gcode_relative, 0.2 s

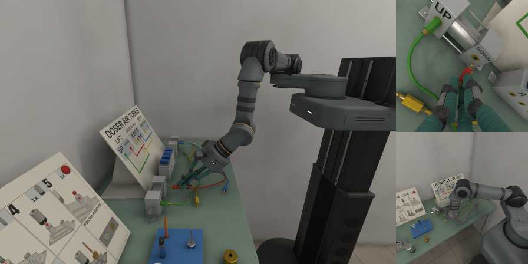R 609 173 51, 68 -5 -74, 73 -5 68, 9. Base. Camera 540 780 477, 2 -94 -34, -100 -2 1

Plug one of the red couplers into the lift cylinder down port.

G91 G1 X6.0 Y1.7 Z-0.2 A-0.3 B0.1 C0.1 S0.3
